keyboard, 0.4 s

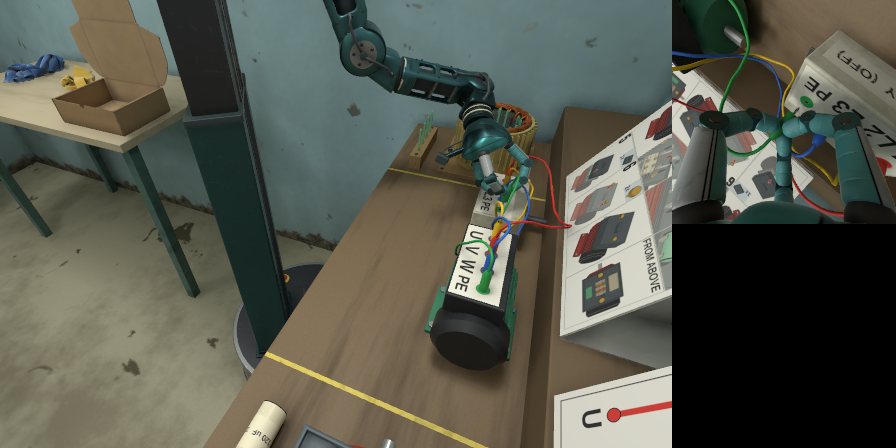R 325 473 623, 35 71 -62, 58 36 73, 8, tips 0 -14 136, 7 4 132, -12 7 136. Base. Camera 1355, -3 65 76, 100 5 0

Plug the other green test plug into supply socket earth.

> s1 x8 index -1 -1 1 middle 1 -1 0
